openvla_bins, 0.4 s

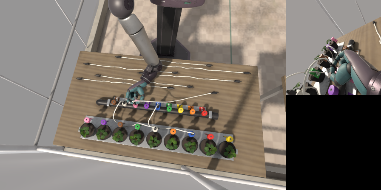R -42 54 858, 3 100 -9, -99 4 10, 1, tips 21 35 106, 19 57 107, 6 46 62, -10 44 56, -22 42 51. Base. Camera 909, -7 -31 -95

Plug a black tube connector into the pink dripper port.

129 129 131 128 128 128 0 129 134 122 130 123 123 128 128 128 128 128 128 128 128 128 128 128 128
